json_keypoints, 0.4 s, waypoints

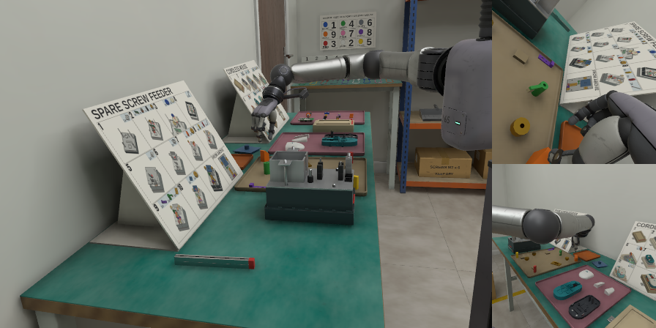R 484 -344 82, 8 8 -99, 68 73 11, 23, tips 12 14 104, 13 64 105, 5 37 63, -8 34 56. Base. Camera 614 802 369, -6 -95 -30, -99 8 -6
{"arm": {"points": [475.3, -353.0, 201.5, 469.7, -359.4, 79.8, 499.2, -327.9, 84.6], "thumb": [12.4, 14.0, 104.2], "index": [12.9, 63.6, 105.3], "middle": [5.3, 36.5, 62.9], "ring": [-8.5, 33.7, 55.9]}, "base": [0.0, 0.0, 0.000]}

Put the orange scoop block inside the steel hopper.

{"arm": {"points": [474.7, -370.1, 186.3, 468.5, -376.1, 64.6, 500.1, -346.2, 69.4], "thumb": [12.6, 13.7, 104.4], "index": [12.9, 63.8, 105.3], "middle": [5.3, 36.5, 63.0], "ring": [-8.4, 33.8, 56.0]}}
